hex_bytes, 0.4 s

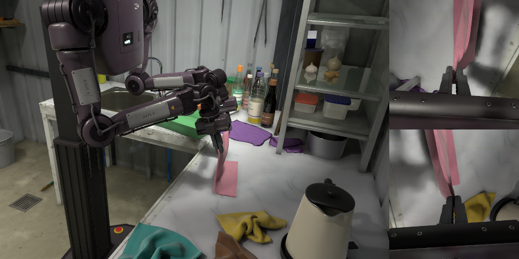R 112 502 933, 31 95 -8, 92 -32 -24, 3. L 162 503 1127, 31 95 -8, -92 32 24, 6. Camera 676, 2 42 91, 100 -5 0

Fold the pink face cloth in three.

7FE5F290B8BF7EF800FFF806A1490F74380B7FCEE7
